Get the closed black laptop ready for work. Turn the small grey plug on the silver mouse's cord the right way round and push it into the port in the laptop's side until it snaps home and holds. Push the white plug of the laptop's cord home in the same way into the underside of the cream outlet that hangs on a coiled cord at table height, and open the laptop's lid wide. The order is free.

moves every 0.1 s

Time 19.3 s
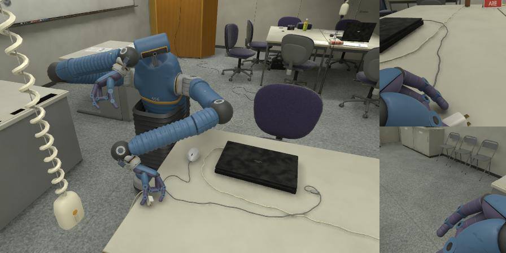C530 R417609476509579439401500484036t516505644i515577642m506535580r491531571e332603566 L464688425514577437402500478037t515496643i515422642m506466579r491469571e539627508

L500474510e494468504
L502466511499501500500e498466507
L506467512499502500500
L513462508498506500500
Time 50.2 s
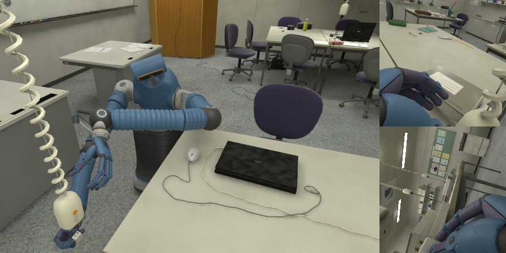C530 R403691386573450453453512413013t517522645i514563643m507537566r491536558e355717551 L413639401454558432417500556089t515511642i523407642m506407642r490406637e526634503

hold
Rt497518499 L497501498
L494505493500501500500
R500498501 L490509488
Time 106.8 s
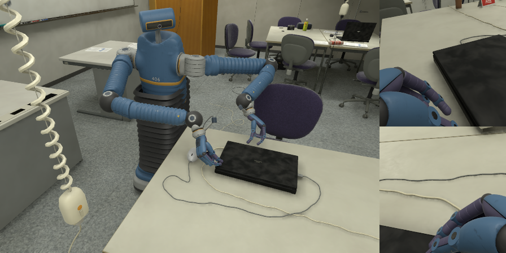C530 R538680476573567484458525412000t515532644i518550641m501536583r491532571e395639553 L588682522478581445407500537021t516485644i515433642m506466579r491469570e638622666

hold
hold
hold
L500499501
L501500500
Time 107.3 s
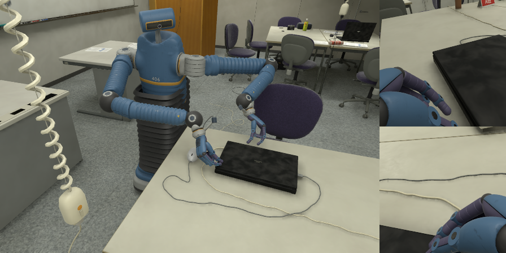C530 R538680476573567484458525412000t515532644i518550641m501536583r491532571e395639553 L589683522478581445407500537021t516485644i515433642m506466579r491469570e638622666

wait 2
L499498501
Lt499500499m500500502
Le501495498
Le502485496
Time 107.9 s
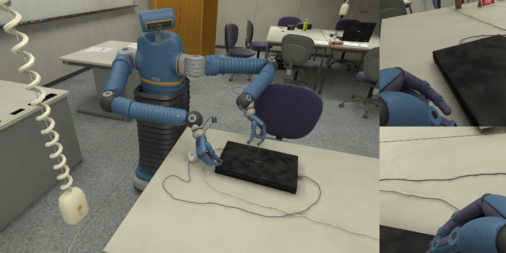C530 R538680476573567484458525412000t515532644i518550641m501536583r491532571e395639553 L589683522478581446407500537020t517483644i515433642m506465580r491469570e638621666

Lt498501500m500500501e502478493
Le502476492
Le501477491
Le501477492
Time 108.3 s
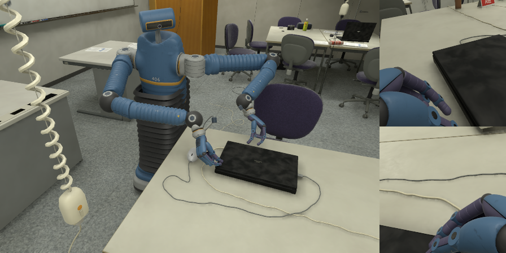C530 R538680476573567484458525412000t515532644i518550641m501536583r491532571e395639553 L589683522478581445407500537021t516484644i515433642m506465580r491469570e639611663

Le500479490
Le500479490
Le500478490
Le499479490
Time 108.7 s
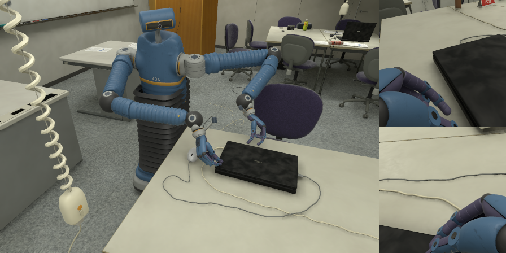C530 R538680476573567484458525412000t515532644i518550641m501536583r491532571e395639553 L589683522478581446407500537021t516484644i515433642m506465580r491469570e639602660

Le499479490
Le499480490
Le499481491
hold
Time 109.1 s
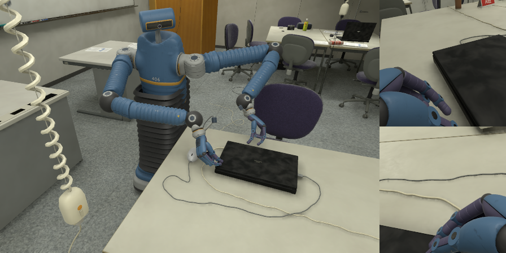C530 R538680476573567484458525412000t515532644i518550641m501536583r491532571e395639553 L589683522478581446407500537021t516484644i515433642m506465580r491469570e638593656

hold
hold
R500507500 L499501497493502503500
R500508500 L498503493486503505500
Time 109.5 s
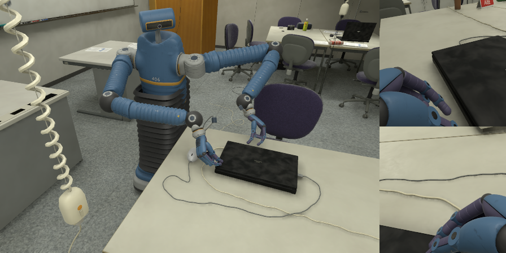C530 R538680476573567484458525412000t515532644i518550641m501536583r491532571e395639553 L588683521476578443408500538021t516484644i515433642m506465580r491469570e638593657

R500509501 L498503492485504505500
R500510501 L497503493489503504500e502524508
L497501494494502503500e502522506
R500510501 L497499494e502517501
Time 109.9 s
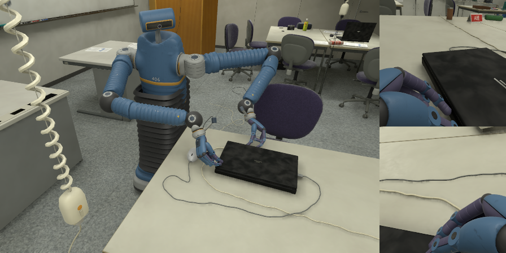C530 R538681476573566484458525412000t515532644i518549641m501536583r491532571e395640553 L587684517469566432409500542021t516484644i515433642m506465580r491469570e639603661

L498498495499500499500
L497498495499500498500
R500510501 L496496495498500495500t499499500
L495495496496500491500i501498501
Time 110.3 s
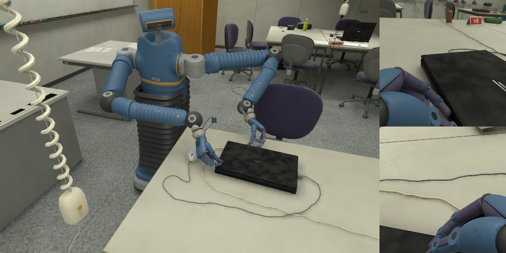C530 R538681476573566484458524412000t515532644i518549641m501536583r491532571e395640553 L587684517471566431409504542021t515485644i514435642m506465580r491469570e639605660

L494493496495501489500t499498500i502498501
L494492495495501489500
L494491496495501489500
L494491496495501488500i504500500
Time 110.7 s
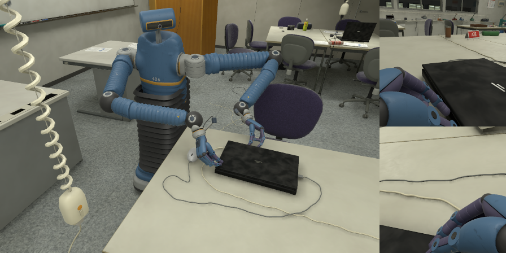C530 R538681475573566484458524412000t515532644i518550641m501536583r491532571e394640553 L587683516481566427411519541020t515483644i513432643m506465579r491469570e640607657

L493491496494501488500
L493491496494501488500i505501500
L493491496494501488500i505502500
L492491496494502488500t499501500i506503500
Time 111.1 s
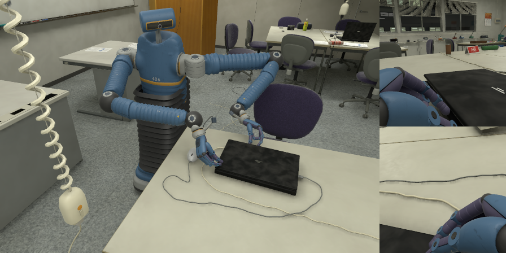C530 R538680475573566483458524412000t515532644i518551641m501536583r491532571e394640553 L586682516492564423415536539021t515483644i513431643m506465580r491469570e640608652

Ri493523505 L492491496494502489500
L492493496495502489500i505503500
Ri493522505 L496497498496501489500i499500500
Ri493522505m497499498 L497497499496501490500t502500500i497499500m501501501
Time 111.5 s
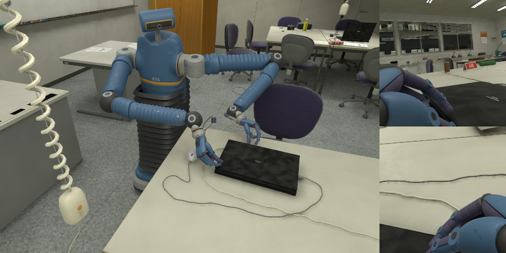C530 R538680475573566484459524412000t515532644i518551641m501536583r491532571e394640553 L584680515499560420421549537020t513485644i519434642m506465580r491469570e640608647

R500511503 L497497499497500493500i496499500
Ri493521505 Lt503499500
Ri493520505 Li499500500m500500502
L499498499t503499499
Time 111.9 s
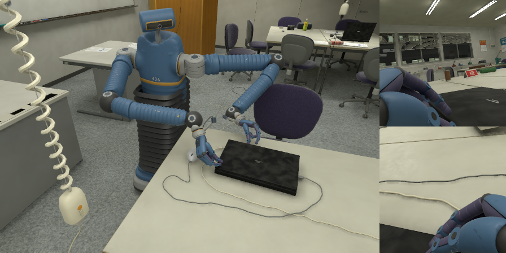C530 R538680475573566483458524412000t515532644i518552641m501536582r491532571e394640553 L584679515504557418426557536021t514485644i515433642m506465580r491469570e641609645

Ri493519505 L500498500500500501500t503499499
Ri494519505m497499498 L505499503501499507500
Ri494518505 L510499506503499513500t503500499
L511500506504499516500t502500499
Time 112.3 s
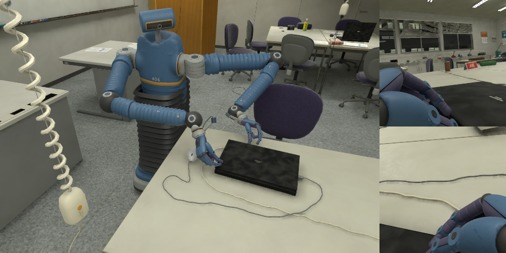C530 R538680475573566484459524412000t515532644i518551641m501535582r491532571e394640553 L586680516498559419421548537018t517482644i515433642m506465580r491469570e640608650

Rr499500500 L509501504505499517500
Ri494517505 L506502500507500517500t498503499
Ri494516505 L503502498507500517500
L503503498507500517500
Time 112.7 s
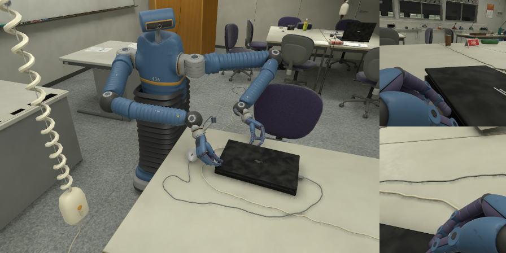C530 R538680476573566484459524412000t515531644i518552641m500534580r490532570e394640553 L588682516481564426411520540017t517481644i515433642m506465581r491469570e639606657

R500512502i495515505 L503503497507500517500t498503499e499498508
Rr499499500 L502501497506500514500t498503500m501501499
Ri495514505 L501501497505500511500
L499500496503500506500
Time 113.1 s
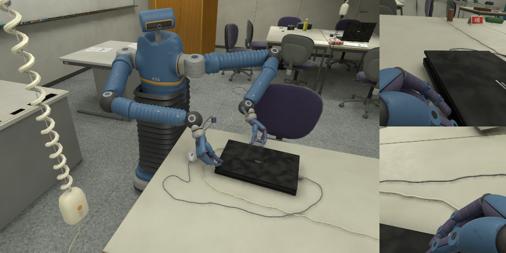C530 R538680475573566484458524412000t515531644i518551641m500533579r489531570e394640553 L588684515468565431409499541019t516484645i515433642m506466581r491469570e639604660

Ri495513505 L498499495
Ri497510504m501501501r501500500 L497498496499500499500
Rt500503500i501504501m502501501 L497498496498500497500t498500499m500500501
R501511503502500501500t500515499i502491496m503501498r501501498 L496497497497500494500
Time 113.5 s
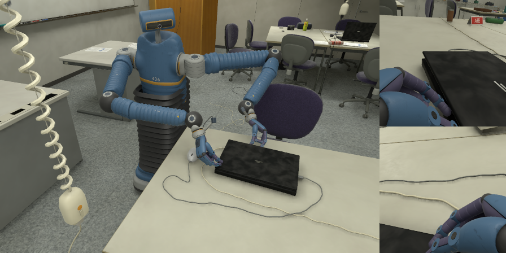C530 R537681475573566484458524412000t516532644i519551640m501534580r490531570e395640553 L587683514470565430409502541019t515484644i515434642m506466581r491469570e639605658

Rt502528496i503480490m503500496r501501496 L496495498497500491500
Rt501536493i502475487 L496494498496500489500i501499500
Rt499535493i497481489m502500496r501501496 L495494498495500489500
Ri495483490m502500496r500501496 L495493498495500489500t499502499m500500501
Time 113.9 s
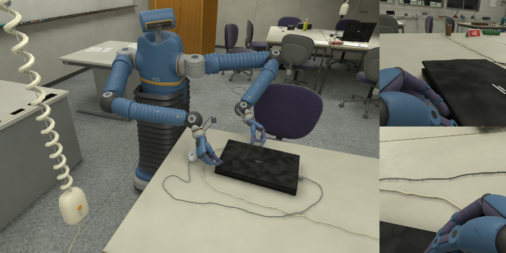C530 R538681476573566485459525413000t515535643i515546638m505534574r491533565e394640553 L587683514479565427410516540019t516483644i513432643m506466581r491469570e640606656

Rt501528495m501500496 L495492497495500488500
Rt501520498i503487496m500500496r500501497 L494492496494501488500i503501500
Rt500513499i502493498m500500496r500501497 L494492496494501488500
Rt500510500i502497500m501500496r500501497 L494492496494500488500t498502499i504502500
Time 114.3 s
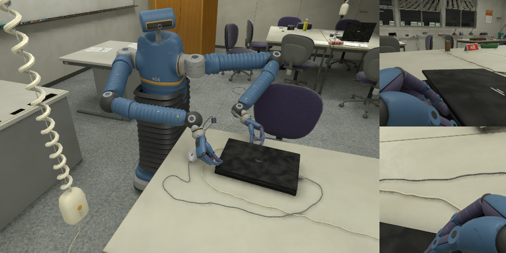C530 R538681476573566484458526413000t517534644i517545639m505533571r490534561e394640553 L587681513488563424413531539021t516484644i513431643m506466581r491469570e640607652

R501510502t498507500i499500501m501500496r500501497 L493492496494500488500i504503499
Rt498505500i498501501m501501497r500501498 L493493496493501488500i505503499
Rm501502498 L492493496493501487500i505504499
Rt498507500i499500501 L492493497494501487500i505505499
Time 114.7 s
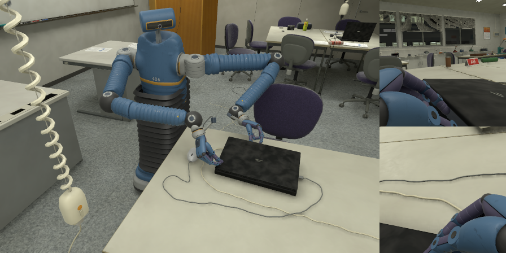C530 R537680475573566484458525413000t518533644i517545639m507534569r490535558e394640553 L586680513498559420419546536021t515484644i514431642m506466581r491469570e641608648

Rt498508500 L492493496494501488500i505505499
Rt498509499i500499500m500501498 L493494496495501491500t498503499i505505499
hold
Lt497504498
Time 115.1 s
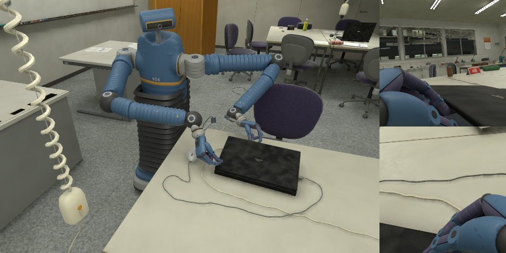C530 R537680475573566484458525413000t518533644i517546639m507534569r490535558e394640553 L586680513503556417422553534019t516483644i515434642m506466581r491469570e641608644

Rt497510499i499497500m500501498r500501499
Rt497511499i499496499 Lt496504498
Lt496505498
Ri500496500m500501498 L495494497
Rt498510499i500497500 L496495498t495506498
R502512503 L497496500i504501501
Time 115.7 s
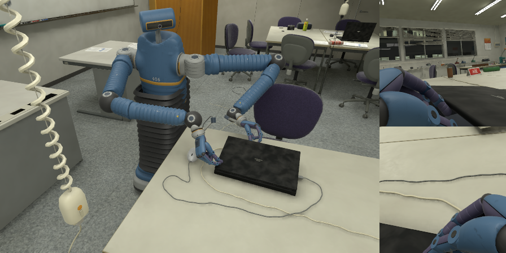C530 R537680475573566484458525413000t518533644i517545638m506535568r490536557e394640553 L586680513503556417422553533017t516482644i515435641m506466581r491469570e641608644

R502510504t497509499i499498500m501502498 L499497501499502499500t495507498
R501504504 L500498501500502502500i504500501
R499495504t497508500i499499501e504495499 L499498501501503506500i503499500
R496488509500500500500t498507500e497494499 L499498500501502510500t496507498m500500501
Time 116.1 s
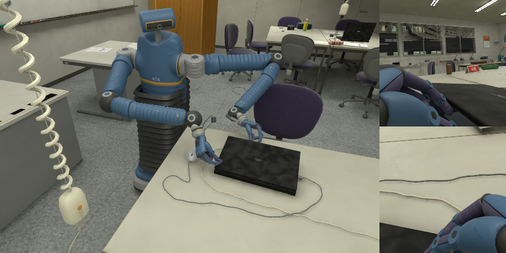C530 R537679476573567485458526413000t516534644i516547640m507536567r490536557e394639553 L586680514499557418420549535018t514484644i519436642m506466581r491469570e640608647

R494483517500500498500t499504500i500499500m500501500r500499501e492496499 L499497499501502512500i500498500
R493485530501500496500t499496500i500503502m500498508r501497509e486503501 L499497500502502513500t497506498i499497501
R492494544502501494500e481512503 L499498500502501514500t500502498
R495500541502501495500 L499499500502501511500t502500498i499497501m500499501e499504508
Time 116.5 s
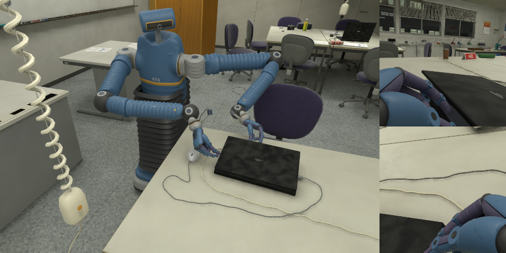C530 R535674488576563485459529414000t517534644i516551643m507534571r491533565e386640553 L586680513486557419413531537020t514484644i518434642m505466581r491469570e640607653

R498502522t498498500m500500504r500498506 L500499500501501505500i499497500
R501500506500499499500m500500504 Li498499500
L500499501500500500500
Li498501500
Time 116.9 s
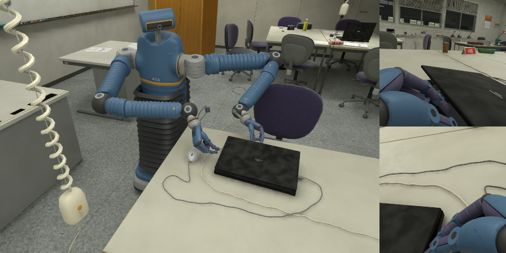C530 R535675493578561485460530414000t517532644i516552643m506534573r491531570e384642554 L586680513483557420412527538016t516479644i516432643m505465582r491469570e640608655

Lt499506499
R500498505 Lm500501500
R501499514500500499500 L500498501500500502500t499505499e500506502
R502501524t498499499i499500499m500500504 L500499500501500504500e500509504
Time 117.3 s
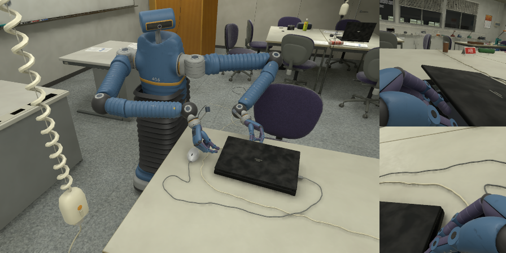C530 R535675494578561485460530414000t517532644i516552643m506534573r491531571e383643554 L586680513482557420411526538018t516482644i515432643m505465582r491469570e640609656

R505503536500500498500 L500499500501500505500e500511506
R509505544t499500499 L500499500501500506500m500500499e500511507
R515509545500500499500m500500504 L500499500502500507500e499511506
R521509540e523527506 L500499500502500507500e499510505
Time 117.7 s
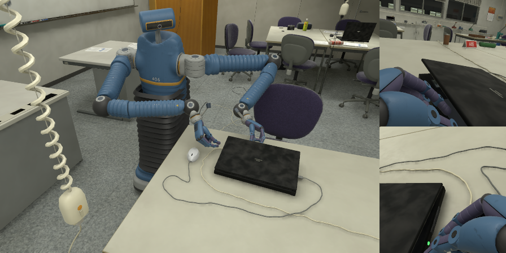C530 R539678512579559485460531414000t517534644i515552642m506533575r491531571e385647555 L586680513477557421409516539018t516482644i515433643m505465581r491469570e640613659

R522509530m500500504e527535509 L500500500502500507500e499511504
R521506519i500499500m500500504 L500500499501500507500t499502500m501500499
R518502508 L499499499501500507500
R514501502m500501503 L499499500502500506500t499502500e500503501
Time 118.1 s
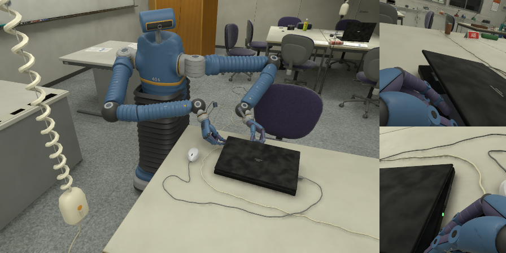C530 R549681521579559485461531414000t517535644i515552642m506533578r491531571e394657557 L585681512471556423408506539019t516483644i515433643m506465581r491469570e639616661

R511501499 L499499501502500505500e499509503
R509501500m499501503 L500499501501500503500
R505503500t498496500m499501503
R501504500
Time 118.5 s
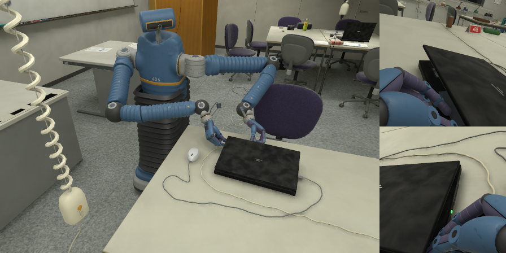C530 R553683520579559485461531414000t517535644i515552642m506533579r491531571e398657558 L585682512468556424408500539020t516483644i515433643m506465581r491469570e639618663

R500503501i500499500
R500503501i500501501
Rt498498500
R500502502m499501501
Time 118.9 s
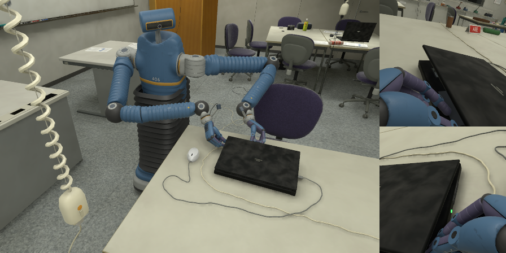C530 R552684520580559485460531414000t516533644i516548641m505533580r491531571e398658558 L585682512468556424408500539020t516484644i515433643m506465581r491469570e639618663

Ri499504502
Rt499499500i499505502
Ri499506502m500501501 L499497500
R500502502 L499495499m500500501
R500503502i498507503 L498491498500500501500t499501499
R500504502 L497487496
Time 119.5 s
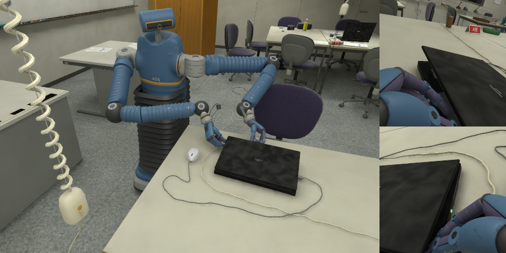C530 R552684520580559485461531414000t516533644i516548641m505533580r491531571e398658558 L585680511468556424408500539020t516484644i515433643m506466581r491469570e639618662

Ri498508503m499501501 L497484495
Ri498509503 L497480494
L496475492
Ri497510504 L496471491500500499500t503503499
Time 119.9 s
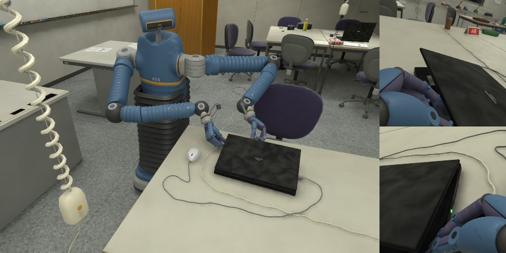C530 R553684520580558485461531413000t516533644i516549641m504534581r491531571e398658558 L584674509467556424408499539019t513483644i514433642m506465581r491469570e639616661

L495468489501500499500e502498491
R500505502i497510504m499500501 L494466488502500499500t504503499i501501500e502497488
Ri497511504 L494465486
Rm498500500 L493465483501500499500t504504499
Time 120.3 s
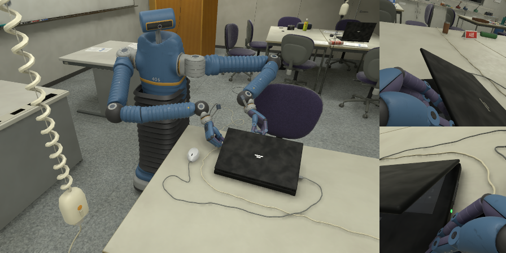C530 R552684520580558485461531413000t516533644i516549641m504534581r491531571e398659558 L582661505468558425408499539019t514483644i515433642m506465581r491469570e640614658

Ri497512505m498501500 L491464480502500499500i501501499m500500501
Ri497513505 L490464478502500499500t504504498
Rm498501501e504499500 L489466476502500499500
Ri497514504m498500501 L489468474i501500500
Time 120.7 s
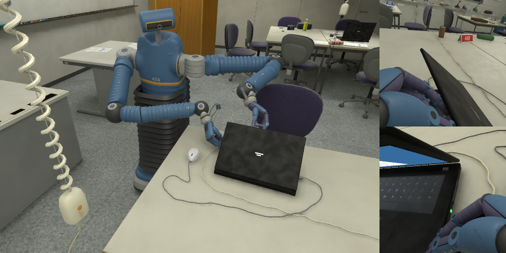C530 R552684520580558485461531413000t516532644i517549641m503534581r491531571e398658558 L579648497468560427408499539018t514482644i515434642m506465581r491469570e641613647

Ri498515505m497500501 L489469472501500499500t505506498
L488471470501500499500
R501504501i497516505m497500500 L487473469501499499500
R501504501i496516504m497500500 L486476468501499499500t504506498i500499501
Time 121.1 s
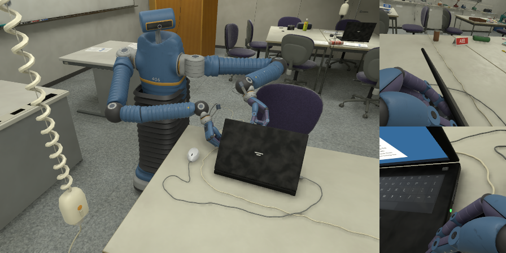C530 R552684520580558485461531413000t516532644i518548641m501534581r491531571e397658558 L574638485469563428408499539019t515483644i515434641m506465582r491469570e640612631

Ri496517504 L485478467501500499500
Ri495517504 L485481465501500499500
Ri494518505 L485483464501499500500
Ri494518505 L485486464501499500500t503506499i500498501
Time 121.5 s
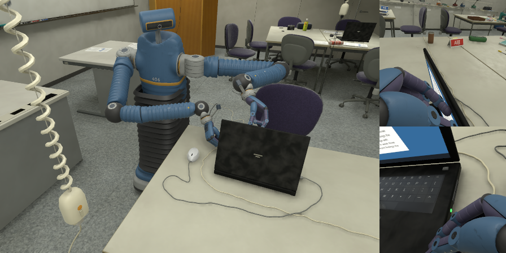C530 R552684520580558485461531413000t515532644i518549641m501534581r491531571e398658558 L568631472470565430408499539019t515483644i515434642m506466582r491469570e638613613

Ri494519505 L484489464501500499500
L484492463501500499500t503506499
Ri493520505 L484495463i501498501
Rr499500500 L484499463501500499500
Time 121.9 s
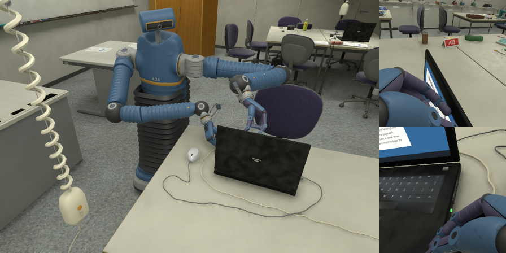C530 R552684520580558485461531413000t515532644i517549641m501534581r491531571e398658558 L562629457471567432408499539022t516486644i515433642m506466582r491469570e633614595

Ri493520505 L484502463
Ri493520505 L484505464501500500500t501503499i501498500
Ri493521505 L485506467
L487508471500500499500t500502499m500500499e487501472
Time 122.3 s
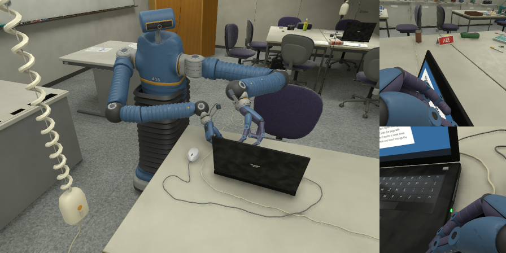C530 R552684520580558485461531413000t515532644i517549641m501534581r490531571e398658558 L557631444471569434408499539022t517486644i515433642m506466582r491469570e626615580

L489509475500500499500t500498500i501503500
L490509477501500499500t499487501i501512497m501500496r500499497
L491510479t500476501i502521493m501500496r500500496
Ri493521505 L492508483t501474500i502521492m501500496r500500496
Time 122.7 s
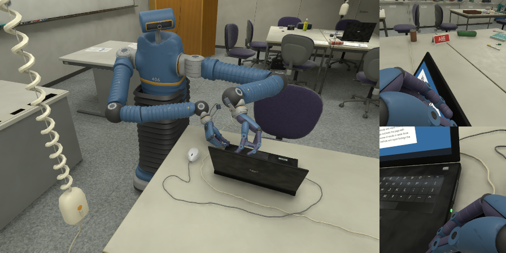C530 R552684520580558485461531413000t515532644i517549641m501534581r490531571e398658558 L552635433472570435408499539011t515481645i516444639m506465580r491468568e621615572

L495506488t500504500i499489504m501500501r500501503
Lt499513499r500500504
L500501497t499516499
Lt499514498
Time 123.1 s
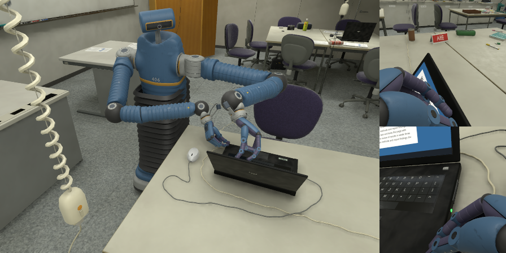C530 R552684520580558485461531413000t515532644i517549641m501534581r490531571e398658558 L552637430472570435408499539015t516481645i515436642m506466580r491469570e620616570

Rm498500499 Lt498510498i499496500
R500503501t499496500i494525505 L498499501t498509498i500495500
R499500501t499493500i493530504 L500496505t498512498i500490501
R496495502t500490500i492535502 L503493511t497516497i500488500
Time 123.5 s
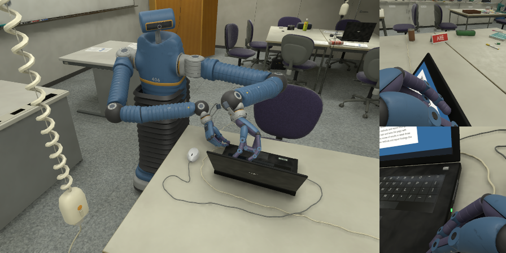C530 R553683520580558485461531413000t515530644i517554642m501533580r490531571e398658558 L551637431472570435408500539025t516488644i515430642m507466581r491468570e620616570

R492489502t500488500i491537501 L507487518t498515497i500490500
R486484502t500487500i491533498e491492498 L509484524t499506499
R477478502t499490500e482489497 L510482529t499501500
R470471504i506496500e476488496 L512481534t499498500
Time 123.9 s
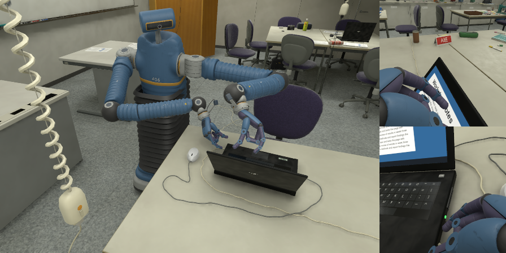C530 R547677521579559485460531414033t515516644i509594641m499534580r490532571e392654557 L555631440472570434408500539040t515498643i515421642m507465581r491468570e625614578

R467470505i512479502r500500499e473489497 L513481537
R466470505t500499500i512477501r499500499e472489498 L514481538
R465469504i505485500m500501500e470479497 L514480538
R467472504i500494499r499499500e469465495 L514483536
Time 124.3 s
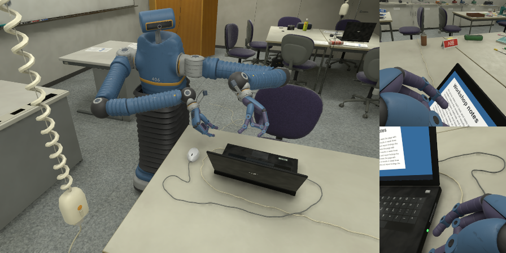C530 R532664523579559485460531414024t515514644i521571643m499534580r489532571e379648555 L562624455473570434408500538038t516496643i515421642m507465581r491468570e631613592

R474477503i497498500m501500501e476468496 L511485528
R483484503e486485499 L507490520
R492493501e495497500 L502495510
R497497501i498499500
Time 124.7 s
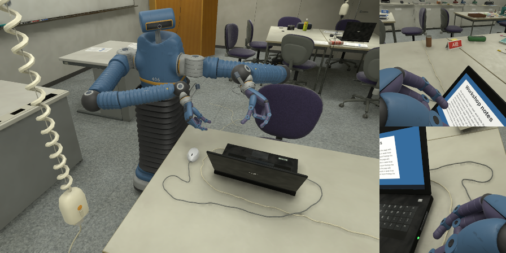C530 R525658524580559485461531414023t515514644i519570643m500534580r488531571e371639555 L565620464472570434408500539038t516496643i515421642m507465581r491468570e634613600

hold
L500498501
hold
Rr501500500
L499497502
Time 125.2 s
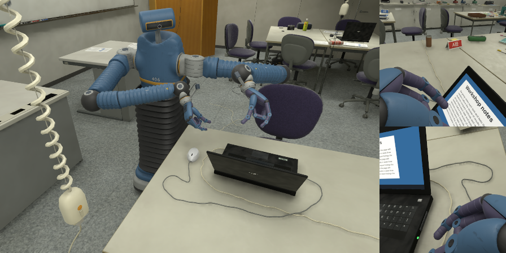C530 R524658524579559485461531414023t515514644i517570643m500534580r488531571e370638555 L566620464472570434408500539038t516496643i515421642m507465581r491468570e634613600

hold
Ri499499500
hold
hold
Ri498499499
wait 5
Rr501500500
hold
